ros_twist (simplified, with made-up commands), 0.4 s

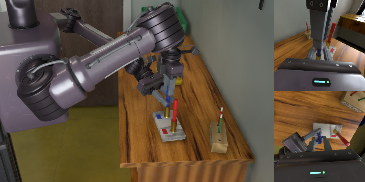R 506 14 138, 0 0 -100, 0 -100 0, 26. L 507 11 90, 34 -87 -37, -93 -36 0, 28. Base. Camera 56 -864 740, 30 80 -53, 94 -34 1

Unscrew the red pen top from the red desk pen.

right_twist: {linear: {x: -0.003, y: -0.021, z: 0.078}, angular: {x: -0.01, y: -0.02, z: 0.02}}
right_gripper: {position: 0.029}
left_twist: {linear: {x: -0.030, y: 0.059, z: 0.001}, angular: {x: 0.00, y: 0.00, z: 0.04}}
left_gripper: {position: 0.028}
cmd_vel: {linear: {x: 0.000, y: 0.000}, angular: {z: 0.000}}
